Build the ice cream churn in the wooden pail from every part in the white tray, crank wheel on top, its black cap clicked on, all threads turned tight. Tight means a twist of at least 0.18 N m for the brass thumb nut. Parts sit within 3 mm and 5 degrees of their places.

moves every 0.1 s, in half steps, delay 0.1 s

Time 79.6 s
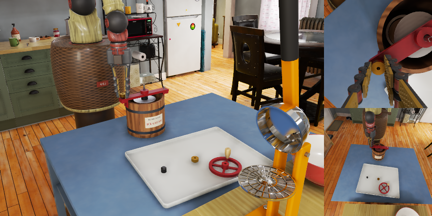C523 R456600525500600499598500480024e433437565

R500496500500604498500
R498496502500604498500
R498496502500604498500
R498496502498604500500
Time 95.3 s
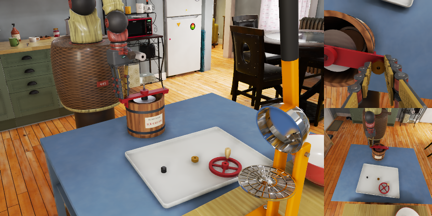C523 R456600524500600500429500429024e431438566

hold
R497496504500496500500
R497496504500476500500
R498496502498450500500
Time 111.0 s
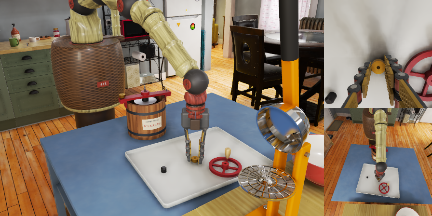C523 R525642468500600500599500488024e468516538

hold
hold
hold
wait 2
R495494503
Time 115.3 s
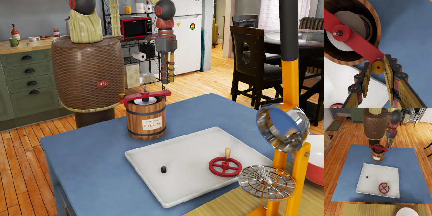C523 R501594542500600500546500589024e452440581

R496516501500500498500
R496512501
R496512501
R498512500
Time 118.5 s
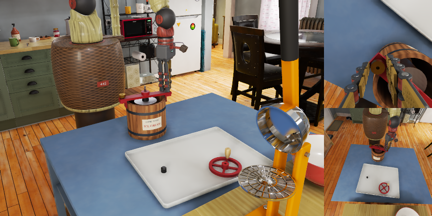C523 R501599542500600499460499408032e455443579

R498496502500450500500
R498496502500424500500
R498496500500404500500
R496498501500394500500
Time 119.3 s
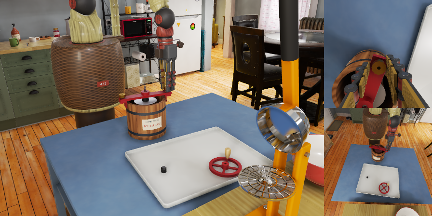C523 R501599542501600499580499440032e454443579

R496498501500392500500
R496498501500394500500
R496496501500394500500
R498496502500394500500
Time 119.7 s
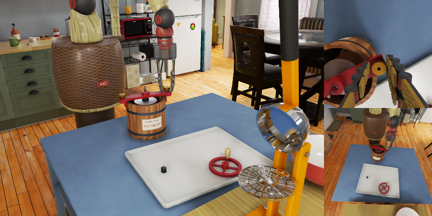C523 R501599542501600499599499516032e454443579

R498496502500392500500
R498498500500392500500
R496498499500394500500
R496496501500394500500
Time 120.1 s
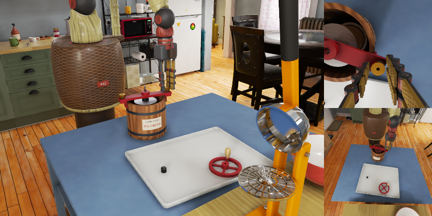C523 R501600542501600500557499582032e454443578

R498496502500392500500
R498496502500392500500
R498498500498394500500
R498496500498394500500
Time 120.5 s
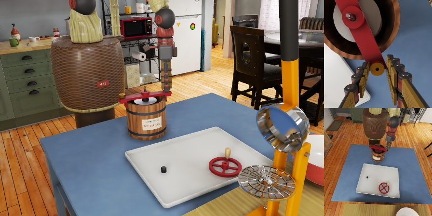C523 R501600542500600500481500598032e455444579

R496496501500392500500
R496496501500392500500
R498498500500394500500
R498498502500394500500
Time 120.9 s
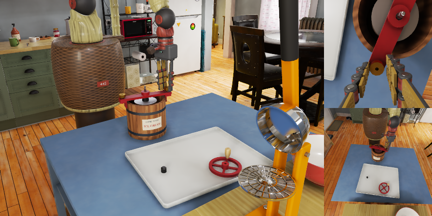C523 R501600542500600500416500554032e455444579

R498496502500396500500
R498496502500414500500
R498496500500436498500
R496498501500464498500
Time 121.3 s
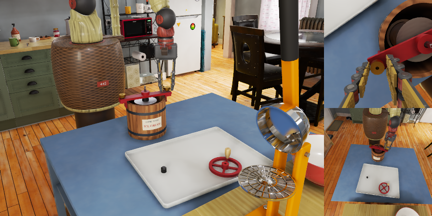C523 R501600542500600500400500493032e455444579

R496496501500488500500
hold
hold
hold
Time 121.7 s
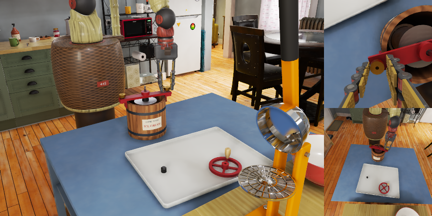C523 R501600542500600500401500488032e455444579

hold
R496498499
hold
R498498500
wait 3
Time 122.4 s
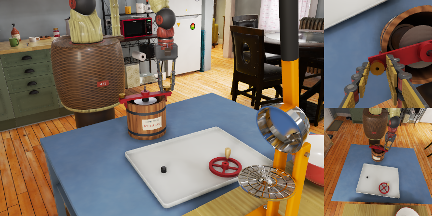C523 R501600542500600500401500488032e455444578

hold
R498496500500500500487
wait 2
R498498502
hold
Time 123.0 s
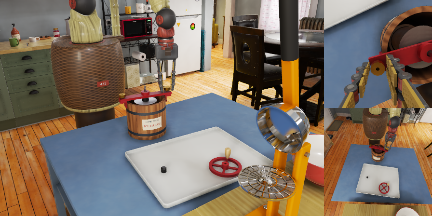C523 R501600542499600500401499488032e455444578

hold
hold
hold
R496496501500500500492
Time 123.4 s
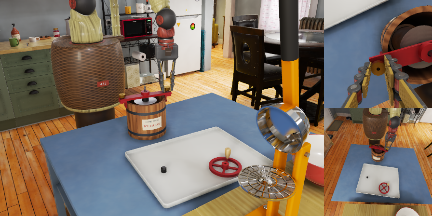C523 R501600542499600500401499488024e455444578

hold
R496496501500504500500
R496496501500524500500
R496496501500550500500
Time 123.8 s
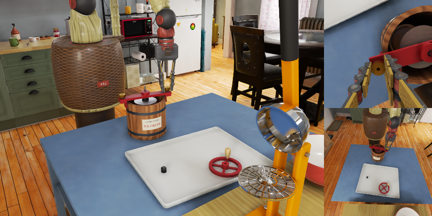C523 R501600542500600500400500491024e455444578

R496496501498576500500
R496496501498596500500
R498496502500604500500
R498496502500606500500
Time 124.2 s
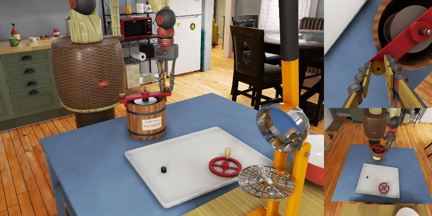C523 R501600542500600500413500549024e455444579

R498496502500608500500
R498496502500608500500
R498496502500606500500
R498496500498606500500
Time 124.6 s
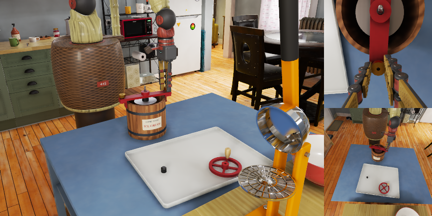C523 R501600542500600500475500597024e455444578

R498496500498606500500
R498496500500606500500
R498496500500608500500
R500496500498608500500
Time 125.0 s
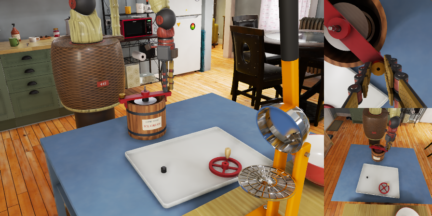C523 R501600542499600500560500580024e455444578

R498496500498606500500
R498496500498606500500
R498496500498606500500
R498496500498606500500
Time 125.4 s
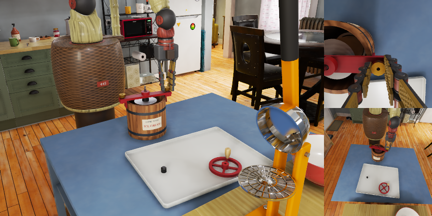C523 R501600542500600500599500513024e455444578

R498496502500608500500
R498496502500608500500
R496496501498606500500
R496496501498606500500
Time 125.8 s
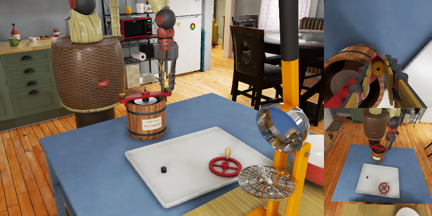C523 R501600542500600500584500445024e455444579

R496496499500606500500
R496496499500606500500
R496496501500608500500
R496496501500604500500
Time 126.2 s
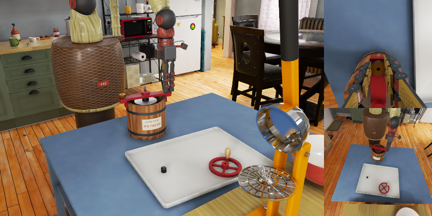C523 R502600542500600500520500402024e455444578

R496496501500586500500
R496496501500564500510
R496496501500536500508
hold
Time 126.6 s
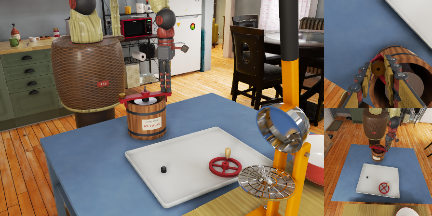C523 R502600542500600500463500407024e455444578

R496496501500502500500
R496496501
hold
R498498502500496500500
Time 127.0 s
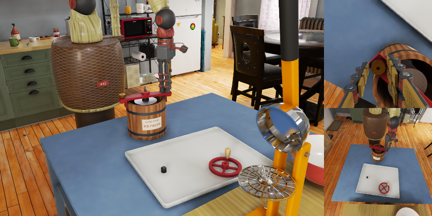C523 R501600542500600500460500408032e455444578

R498498502500474500500
R498496502500448500500
R498496502500422500500
R498496500500402500500
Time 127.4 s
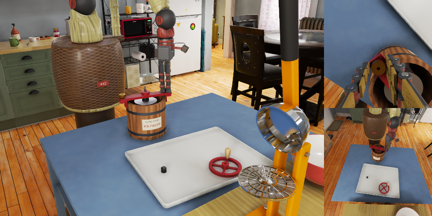C523 R501600542500600500486500401032e455444579

R496496499500392500500
R496496501500392500500
R496496501500392500500
R498496502500390500500
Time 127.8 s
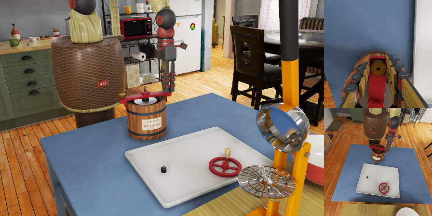C523 R501600542500600500561500421032e455444579

R498496502502390500500
R498496500502392500500
R496496499500392498500
R496496501500390498500
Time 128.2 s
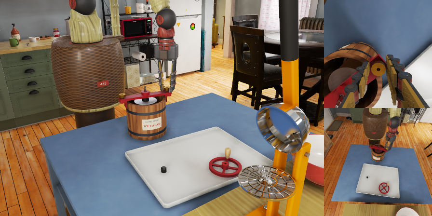C523 R502600542500600500600500501032e455444579

R496496501500390500500
R498496502500392500500
R498498502500392500500
R498498500500390500500
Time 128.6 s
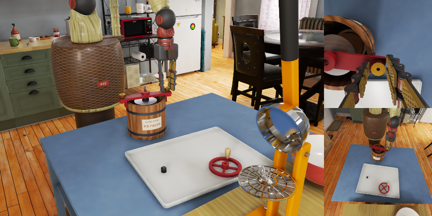C523 R501600542500600500575500566032e455444579

R498496500500390500500
R496496499500392500500
R496496501500392500500
R498496502500392500500
